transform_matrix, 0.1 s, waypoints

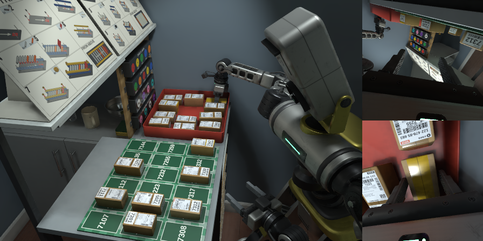R 98 -690 23, 16 -6 -98, -38 -92 0, 71. L 244 -36 79, 33 -94 0, 94 33 0, 76. Base. Camera 546 568 783, -17 -82 -54, -97 23 -5
right matrix: 0.910 -0.381 0.163 0.098 -0.376 -0.924 -0.064 -0.690 0.175 -0.004 -0.985 0.023; gripper: 0.071
left matrix: 0.001 0.944 0.331 0.244 0.002 0.331 -0.944 -0.036 -1.000 0.002 -0.001 0.079; gripper: 0.076
base: 0.000 0.000 0.000

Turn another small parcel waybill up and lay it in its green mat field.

right matrix: 0.906 -0.391 0.161 0.097 -0.385 -0.921 -0.066 -0.690 0.174 -0.002 -0.985 0.024; gripper: 0.052
left matrix: 0.001 0.942 0.334 0.244 0.002 0.334 -0.942 -0.037 -1.000 0.002 -0.001 0.078
